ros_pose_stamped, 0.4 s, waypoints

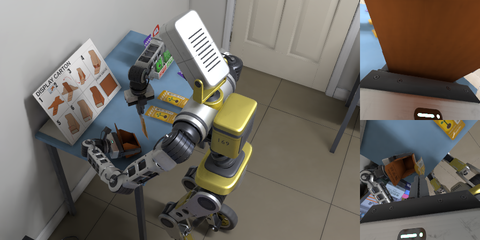R 331 16 994, 0 0 -100, -62 -79 0, 2. L 356 49 805, -60 -75 -27, -78 62 0, 83. Base. Camera -369 1041 2363, 29 -59 -76, -88 -47 2
right_pose: {position: {x: 0.3309, y: 0.0157, z: 0.9945}, orientation: {x: 0.945, y: -0.326, z: 0.000, w: 0.002}}
right_gripper: {position: 0.0018}
left_pose: {position: {x: 0.3556, y: 0.0486, z: 0.8046}, orientation: {x: 0.349, y: -0.718, z: 0.262, w: 0.543}}
left_gripper: {position: 0.0830}
base: {forward: 0.0000, left: 0.0000, turn_left: 0.000}

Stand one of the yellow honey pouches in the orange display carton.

right_pose: {position: {x: 0.3376, y: 0.0240, z: 0.9930}, orientation: {x: 0.945, y: -0.326, z: 0.000, w: 0.002}}
right_gripper: {position: 0.0000}
left_pose: {position: {x: 0.3542, y: 0.0493, z: 0.8046}, orientation: {x: 0.349, y: -0.718, z: 0.262, w: 0.543}}
left_gripper: {position: 0.0776}
